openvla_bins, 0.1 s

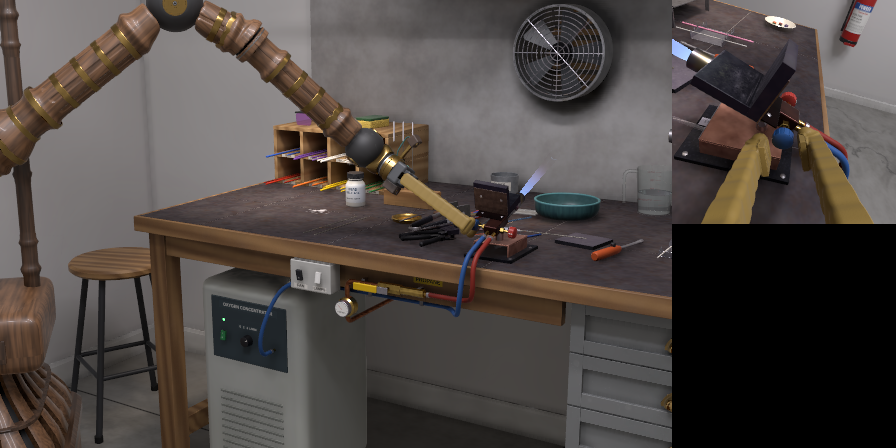R 299 2 2135, 72 58 -38, -38 -14 -92, 33. Camera 1363, -1 -97 -23

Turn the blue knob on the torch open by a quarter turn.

123 127 131 128 128 128 61
